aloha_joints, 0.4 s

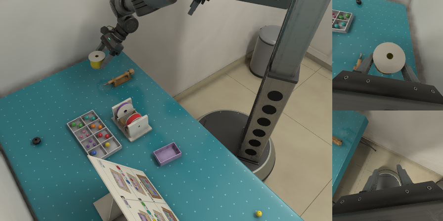R joints 86 -15 -144 137 -79 -55 63, 334 -124 979, 42 6 -91, 15 -99 0, 50. L joints 60 1 -104 40 -60 -57 3, 639 230 866, 46 58 -67, 78 -63 0, 71. Torso joints 918. Base. Camera 24 1030 1692, 23 -59 -77, -94 -35 0
[1.050, 0.012, -1.818, 0.696, -1.054, -0.988, 0.053, 0.65, 1.508, -0.268, -2.517, 2.398, -1.378, -0.957, 1.098, 0.45, 0.918, 0.000, 0.000, 0.000]

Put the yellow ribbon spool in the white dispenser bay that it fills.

[1.059, 0.040, -1.813, 0.754, -1.079, -0.991, 0.070, 0.56, 1.505, -0.262, -2.505, 2.382, -1.372, -0.954, 1.065, 0.45, 0.918, 0.000, 0.000, 0.000]
